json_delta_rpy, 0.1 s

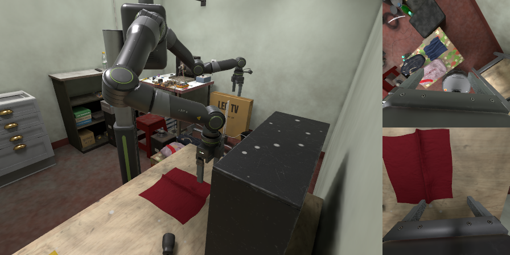R 279 -550 80, 0 0 -100, 67 74 0, 103. L 641 234 145, 0 0 -100, 0 -100 0, 110. Camera 132 -1117 534, 12 89 -44, 99 -12 3

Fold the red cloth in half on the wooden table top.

{"right": {"position": {"x": 0.3, "y": 0.1, "z": -5.1}, "grip": 0.64}}
